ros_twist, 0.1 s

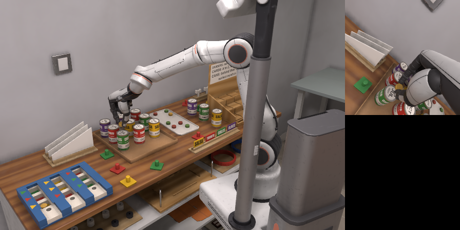R 588 370 147, 12 -2 -99, 92 39 10, 7, tips 22 45 177, 23 84 178, 9 62 98, -14 58 87, -31 57 79. Base. Camera -713 709 820, 82 -38 -44, -42 -91 0

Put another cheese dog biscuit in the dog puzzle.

twist: {linear: {x: -0.135, y: 0.227, z: -0.040}, angular: {x: 0.05, y: -0.02, z: -0.11}}
gripper: {position: 0.000}
thumb: {thumb_x: 0.000, thumb_y: 0.000, thumb_z: 0.000}
index: {index_x: 0.000, index_y: 0.000, index_z: 0.000}
middle: {middle_x: 0.000, middle_y: 0.000, middle_z: 0.000}
ring: {ring_x: 0.000, ring_y: 0.000, ring_z: 0.000}
little: {little_x: 0.000, little_y: 0.000, little_z: 0.000}
cmd_vel: {linear: {x: 0.000, y: 0.000}, angular: {z: 0.00}}
